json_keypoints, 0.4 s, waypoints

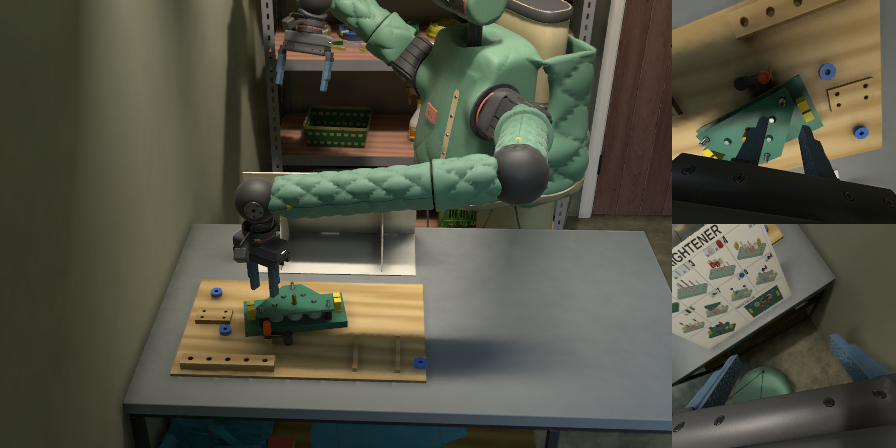R 549 -21 329, 33 27 -90, 64 -77 0, 110. L 847 431 104, 0 0 -100, 50 -87 0, 39. Base. Camera 1322 1781 1140, -36 -77 -53, -90 44 -2
{"right": {"points": [509.2, -54.3, 437.0, 507.8, 28.5, 328.5, 591.1, -71.3, 329.1]}, "left": {"points": [847.5, 430.8, 224.1, 861.6, 405.0, 104.0, 832.3, 456.4, 104.1]}, "base": [0.0, 0.0, 0.000]}

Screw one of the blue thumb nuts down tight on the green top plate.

{"right": {"points": [509.3, -54.2, 437.2, 507.7, 28.6, 328.8, 591.1, -71.1, 329.3]}, "left": {"points": [892.4, 425.1, 221.3, 917.0, 408.5, 101.3, 868.2, 442.1, 101.3]}}
